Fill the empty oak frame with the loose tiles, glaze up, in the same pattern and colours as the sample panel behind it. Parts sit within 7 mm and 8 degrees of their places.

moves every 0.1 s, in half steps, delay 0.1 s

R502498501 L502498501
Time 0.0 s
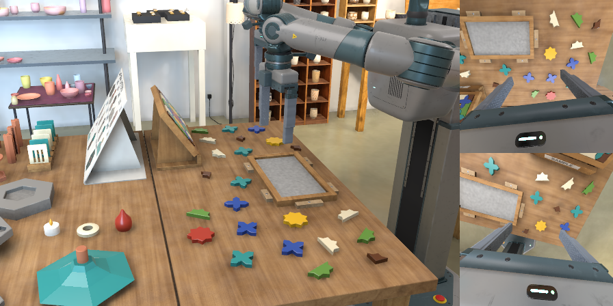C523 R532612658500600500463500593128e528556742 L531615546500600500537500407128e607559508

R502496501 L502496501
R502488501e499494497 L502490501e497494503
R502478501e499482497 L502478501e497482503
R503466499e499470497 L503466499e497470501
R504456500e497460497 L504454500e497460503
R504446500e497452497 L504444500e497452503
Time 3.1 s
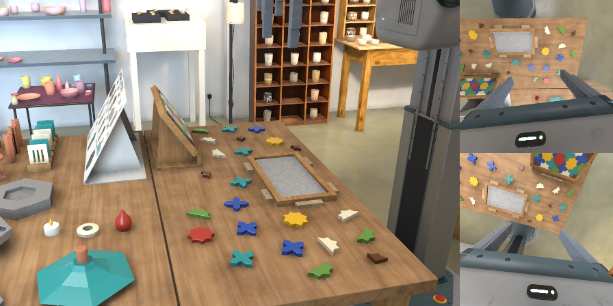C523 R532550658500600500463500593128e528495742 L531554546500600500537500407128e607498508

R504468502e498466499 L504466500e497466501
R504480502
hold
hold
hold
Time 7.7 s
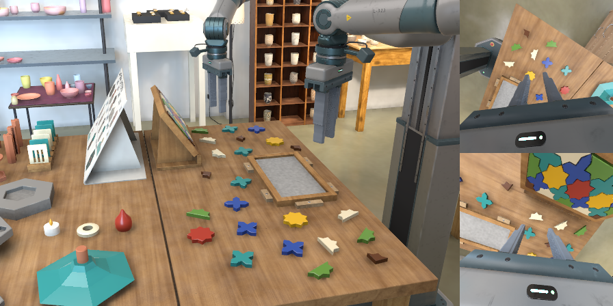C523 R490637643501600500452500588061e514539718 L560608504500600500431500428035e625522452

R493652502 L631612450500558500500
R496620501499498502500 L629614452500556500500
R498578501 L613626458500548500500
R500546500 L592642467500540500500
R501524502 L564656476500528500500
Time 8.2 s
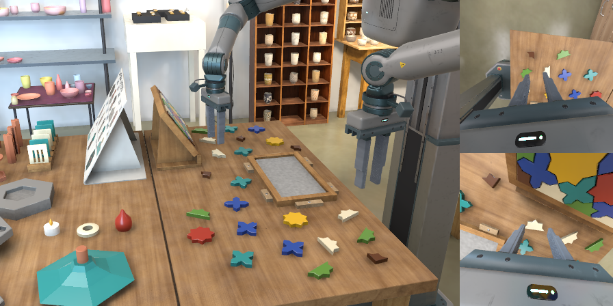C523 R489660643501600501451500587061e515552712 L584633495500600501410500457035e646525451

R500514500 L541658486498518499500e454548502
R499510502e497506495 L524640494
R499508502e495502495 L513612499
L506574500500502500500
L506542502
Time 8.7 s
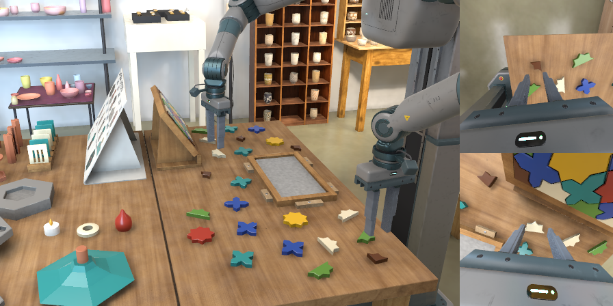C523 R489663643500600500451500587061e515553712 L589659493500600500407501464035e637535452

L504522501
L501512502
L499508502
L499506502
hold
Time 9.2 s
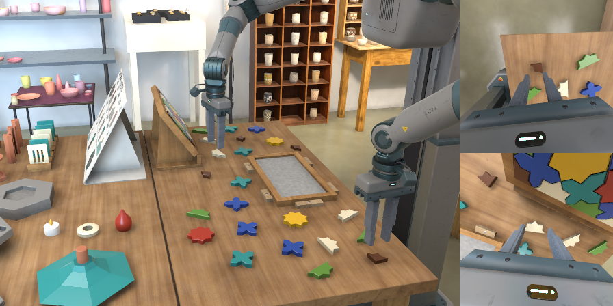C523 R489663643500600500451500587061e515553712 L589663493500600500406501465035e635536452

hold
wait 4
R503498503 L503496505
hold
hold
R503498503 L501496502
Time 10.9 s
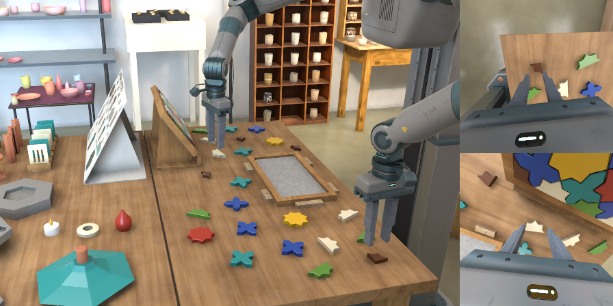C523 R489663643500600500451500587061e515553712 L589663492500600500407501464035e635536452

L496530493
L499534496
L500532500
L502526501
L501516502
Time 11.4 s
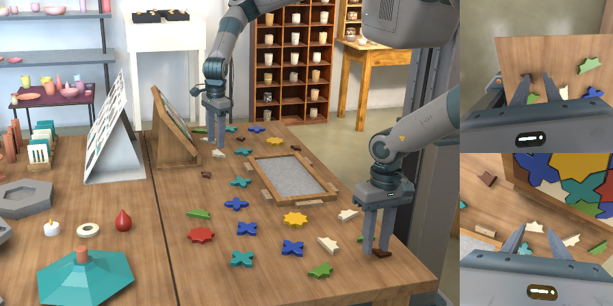C523 R489663643500600500451500587061e515553712 L588669490500600500406500465035e632540453

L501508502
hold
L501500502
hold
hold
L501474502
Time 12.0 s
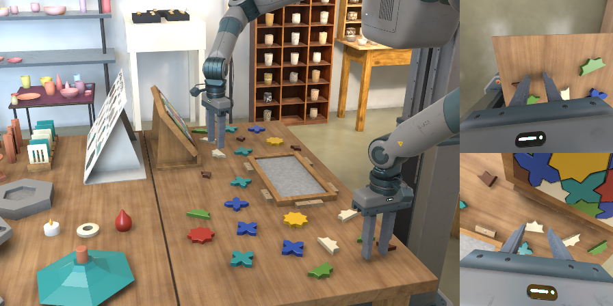C523 R489663643500600500451500587061e515553712 L588671490500600499406500465035e632541453

L506452508
L523434531
L541436556
L550460569
L548488567e498508501
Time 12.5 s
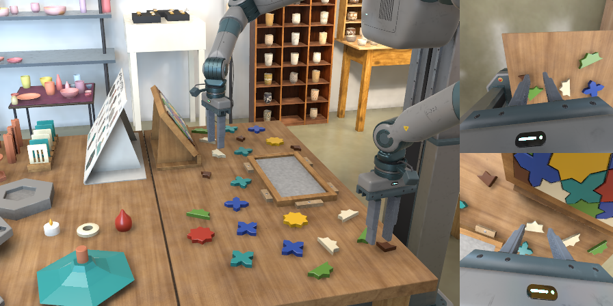C523 R489663643500600500451500587061e515553712 L593661497500600499406499465035e637537452

L535508549
L519514528
L507512512
L505510505
L503508503
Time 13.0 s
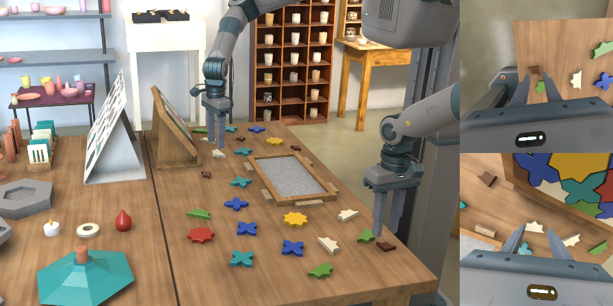C523 R489663643500600500451500587061e515553712 L597663503500600499406500465035e636539453

L502506501
hold
hold
L501500502
hold
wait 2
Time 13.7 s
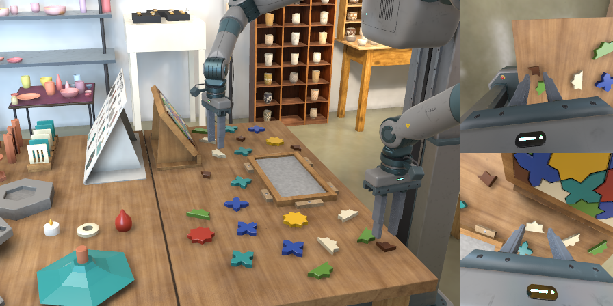C523 R489663643500600500451500587061e515553712 L597664503500600499406500465035e635540453

L501508502502498501500
L503516503
L503526503
L503528503500498500500
L501526502
L499520502
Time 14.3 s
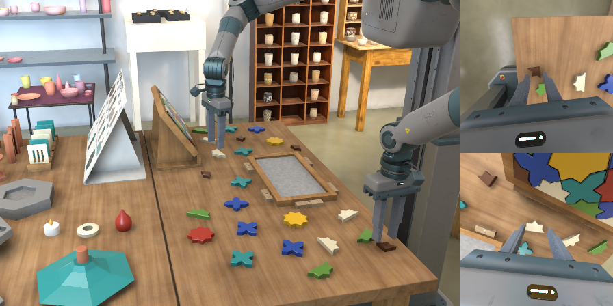C523 R489663643500600500451500587061e515553712 L597668503500600500407500463035e633542454

L501512502
L501506502500500500500
L502502501
hold
hold
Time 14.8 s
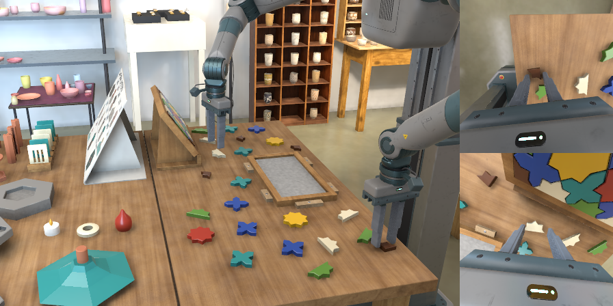C523 R489663643500600500451500587061e515553712 L597671503500600500407500463035e633543454

hold
L501498502500500500465
hold
hold
hold
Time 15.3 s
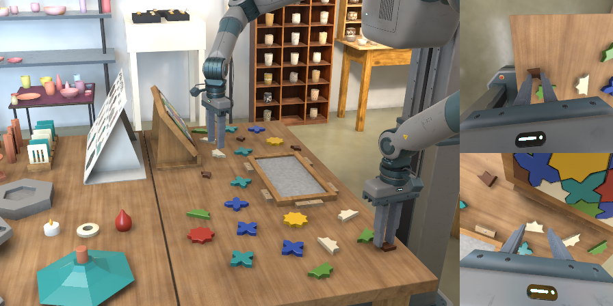C523 R489663643500600500451500587061e515553712 L597671503500600501407500463023e633543454

L499486502
L499464502
L491440512
L475422531500502500500
L449428559500504500500
L420448588500506500500e405522514
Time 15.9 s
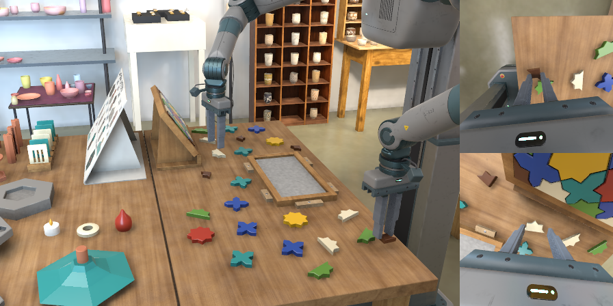C523 R489663643500600500451500587061e515553712 L595662505500600501407500463023e633540453

L400472612500506500500e360544529
L388486625500508500500
L382492630500508500500
L382496632500508500500
L382496632500508500500
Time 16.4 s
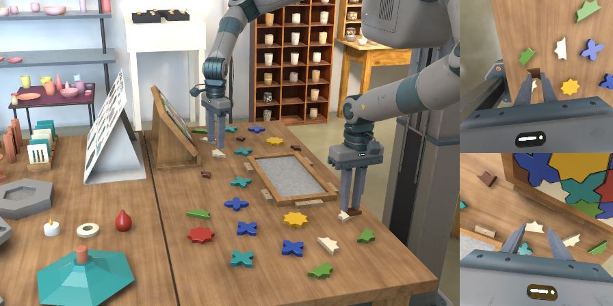C523 R489663643500600500451500587061e515553712 L574657527500600501405501468023e604550462

L382496632499508502500
L384496632499508502500e351536601
L384498631499508502500e359528607
L396502617e379522602
L416508596502506501500
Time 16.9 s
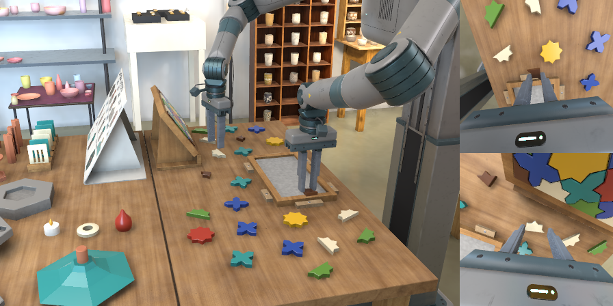C523 R489663643500600500451500587061e515553712 L551657553500600500404500473023e575557481

L443514566
L470514535
L488514513
L499512504
L502510501
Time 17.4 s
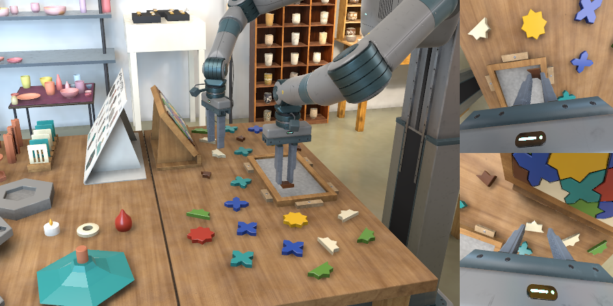C523 R489663643500600500451500587061e515553712 L541660563500600501403500475023e568560489

L502508501
hold
hold
hold
hold
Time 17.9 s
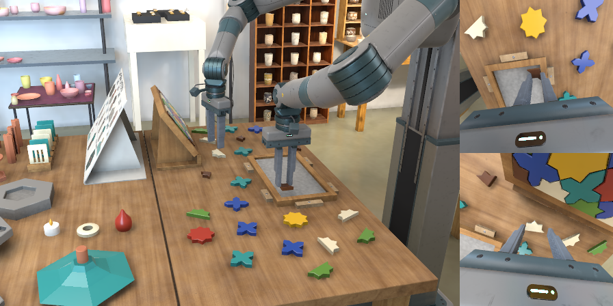C523 R489663643500600500451500587061e515553712 L541661563500600501403500475023e568561489

hold
hold
L502500499
L503500497
hold
L502498499
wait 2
R501498496 L501504498498500499500
R498500491 L501508498
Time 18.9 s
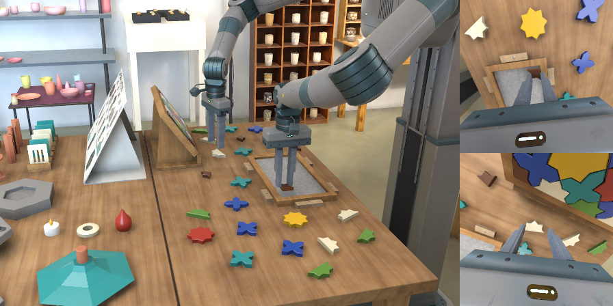C523 R489663643500600500451500587061e515553712 L541662563500600501403500475023e568561489

R497510487 L503516497
R499522487 L502520499
R500534492 L502522499
R501538496 L502520501
R502534499 L502518501
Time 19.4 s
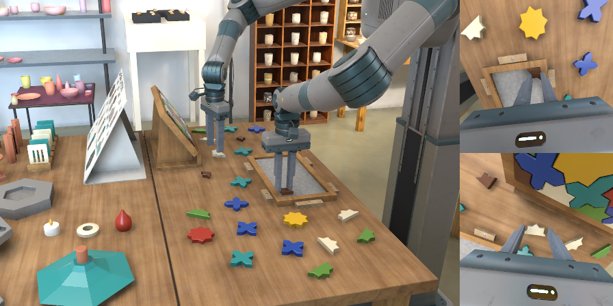C523 R488668641500600500451500587061e515556709 L541666563501600500403501475023e568563490

R502528501 L502514501
R502518501 L502508501499502502500
hold
R502504501
hold
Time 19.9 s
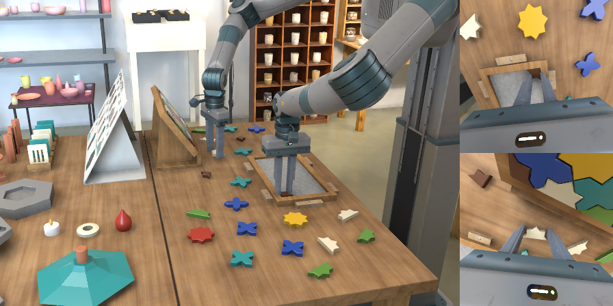C523 R488672641500600500451500587061e515558707 L541668563500600500403500476023e569564491

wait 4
R502498499
hold
R503498497
hold
hold
hold
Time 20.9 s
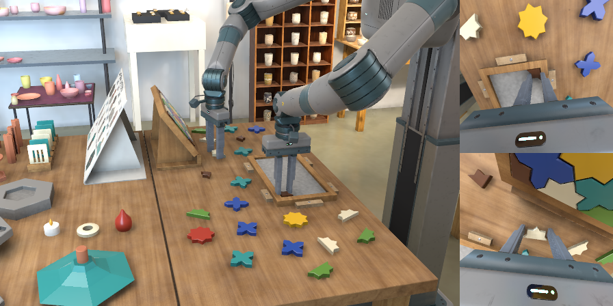C523 R488672641500600500451500587061e515558707 L541668563500600500403500476023e569564491

R504496501500502500460 L502498501500500500510
R504496501500502500460 L502498501500500500508
R502498501499500502460
R502498501499500502490
R502494501500500500490 L501494498
R502474501500500500490 L499476498
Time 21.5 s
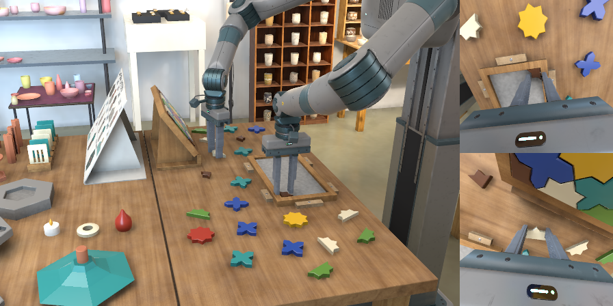C523 R489672641500600500451500587048e515558708 L541668563500600500403500476031e569564491

R507448498 L487456494500504500500
R530428489500504500500 L449452480500514500500
R560420477500506500500 L407462463498526499530
R603438461500512500500 L369476446500536500500e457446513
R635460451500516500500 L349488439500544500500
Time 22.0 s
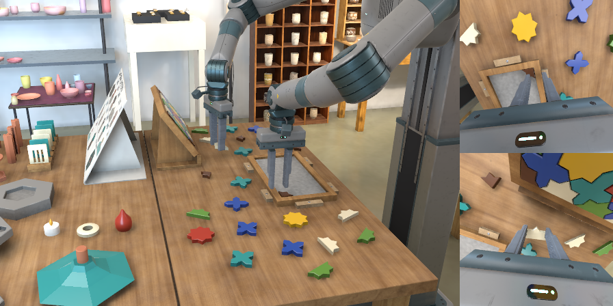C523 R494661639499600500453500588048e515553711 L532661559500600499401500484031e565557490

R659482441501518498500 L337492436500546500500
R670492438501518498500 L333494435499548502500
R672496436501520498500 L333496435499548502500
R674498437500520500500 L341498437499546502500
R672498436500520500500 L366504445499538502500e453508574
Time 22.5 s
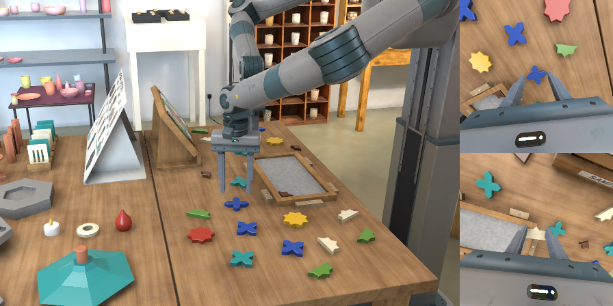C523 R525658627500600501464499593048e516562704 L499660546501600500401501516061e555552499

R665500439498520499500 L397510458499530502500
R641506447498516499500 L439516473
R610512459499512498500 L470516488499510502500
R569514475501508498500 L491514495
R536514489 L500512500
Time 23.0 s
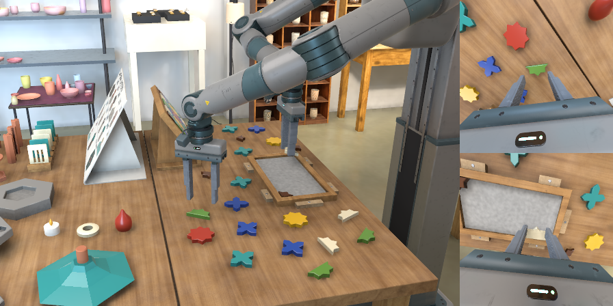C523 R553659616500600500475500597048e520576691 L483663540501600500405501532061e550555508

R516514496 L502508501
R504512499 L501506502499500502500
R502510501
hold
hold
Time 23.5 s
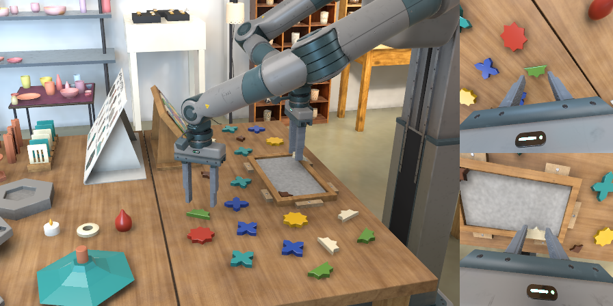C523 R556662615500600500476500597048e522578690 L482664540500600500405500532061e551556509

R502500501
hold
hold
R499504502499500502500 L504508501
R499510504 L504520501
R500518506 L504528501
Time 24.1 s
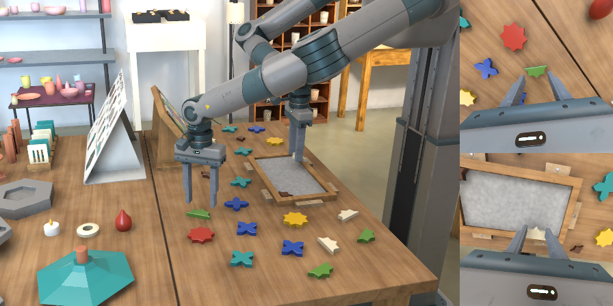C523 R555663615500600500476500597048e522578691 L482666540500600500405500532061e551556509

R501522504 L502532501502500501500
R501524502 L501528502
R502522501 L502522501
R502520501 L504514501
R502514501 L504508499
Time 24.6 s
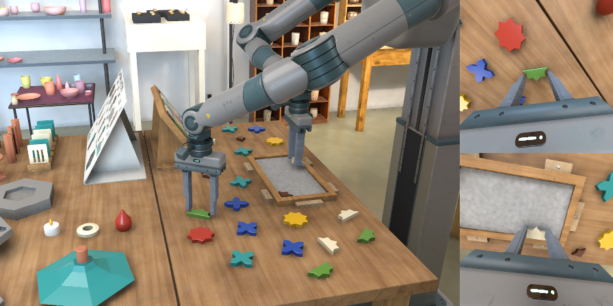C523 R555668616500600500476500597048e523580691 L482671540500600500405500532061e551560512

R502510501
L502500501
hold
hold
hold
R502500501500500500510 L502498501500500500460
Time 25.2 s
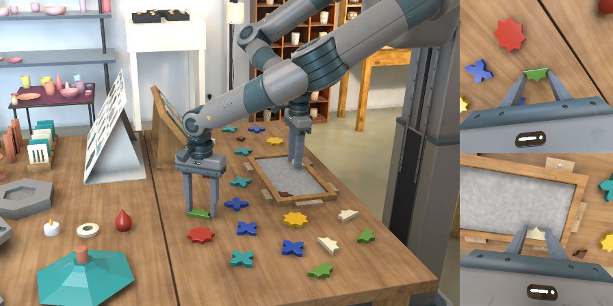C523 R555669616500600500476500597048e524580691 L482672540500600500405500532061e551561512

R502500501500500500508 L502498501500500500460
L502498501500500500460
L502498501500500500490
R502494501 L502494501500500500490
R501476502 L504476501500500500490
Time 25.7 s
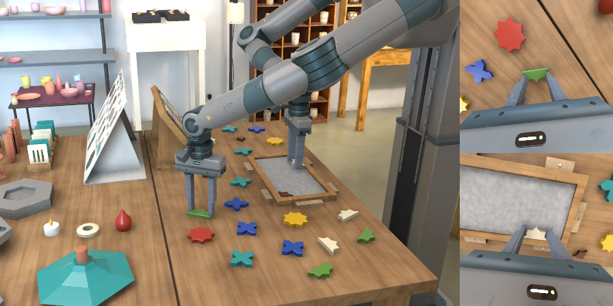C523 R555669616500600500476500597056e524580691 L482672540500600500405500532048e551561513

R502458509 L508452502
R505448543500504500500 L525430509500496500500e501450457
R511452582500510500479 L550420515500490500500
R515468622500514500500 L587434532500482500500
R518484648500516500500 L621456545501474498500
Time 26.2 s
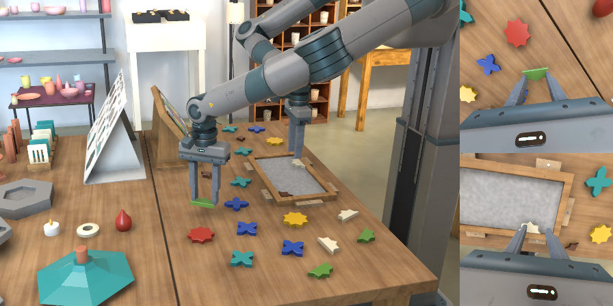C523 R556661626500600500480500598035e523576702 L488661542499600500404499528048e553552503

R520494658500518500500 L647478554501468498500
R519498654500518500500 L657488556501466498500e542498445
R517506631500516500500 L663496558501464498500e539508456
R514512601 L663498558501464498500
R508516562502506501500 L663500558501464498500
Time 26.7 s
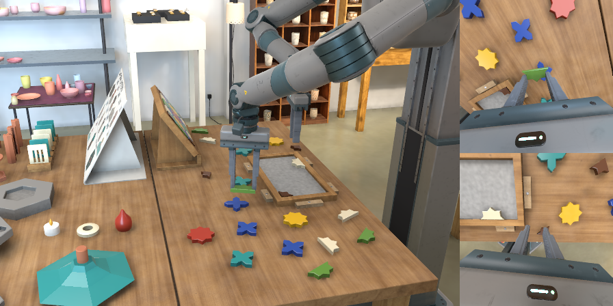C523 R560661654500600499491501600035e533569731 L518658553499600500400499506048e561551491

R504514530 L663500558501464498500
R503514511 L661500556501464498500
R502512501 L651500553501466498500
R502510501 L627506544502470499500e530546498
Re495498495 L598512537501478498500
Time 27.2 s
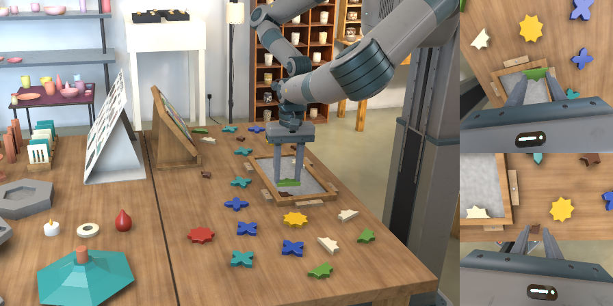C523 R560664658500600500492500600035e536569734 L548658564500600500402500482048e569560488

R502504501 L560516522501486498500
L532514511
L514512504
L504510501
L502508501
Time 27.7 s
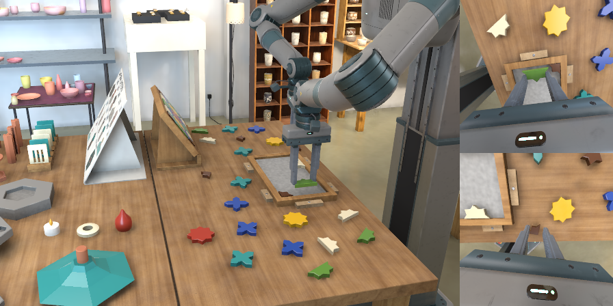C523 R560665658500600500492500600035e535569733 L555661566501600500403501476048e571564489

L502506501
L502504501
hold
hold
hold
